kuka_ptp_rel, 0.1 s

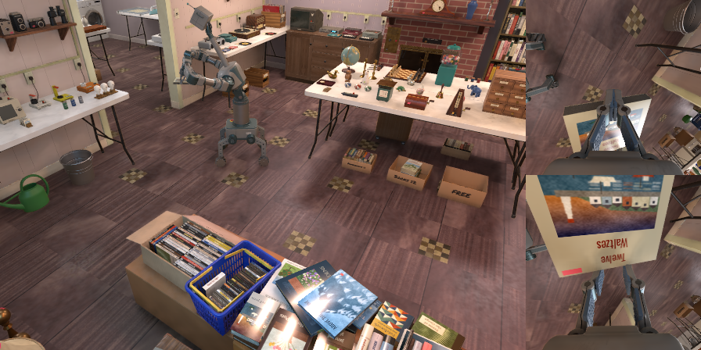R joints 134 25 -78 105 -85 103 173, 539 -46 528, 28 -2 -96, 96 -3 28, 32. L joints 141 35 -86 112 -84 95 166, 544 112 524, 34 0 -94, 94 -2 34, 0. Torso joints 65. Base. Camera -96 3314 1637, -3 -83 -56, -100 3 0

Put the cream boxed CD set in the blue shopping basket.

R: PTP_REL {A1 -0.05, A2 0.09, A3 -0.01, A4 0.00, A5 -0.02, A6 -0.04, A7 -0.09}
L: PTP_REL {A1 -0.02, A2 -0.11, A3 -0.04, A4 -0.11, A5 -0.02, A6 0.00, A7 -0.01}
SET_base({forward 1.1, left 6.3, turn_left 0.26})
